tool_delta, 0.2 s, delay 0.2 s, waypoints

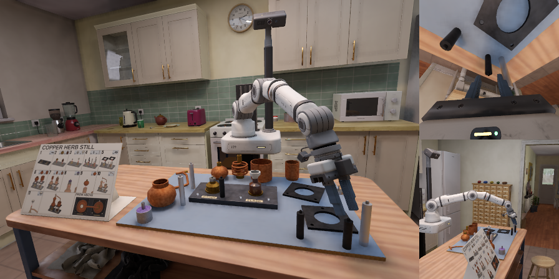R 311 287 469, 17 91 -39, 91 0 41, 36. Base. Camera 402, -1 20 98, 100 7 0

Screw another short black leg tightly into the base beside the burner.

R509499541500501501500 B500500500
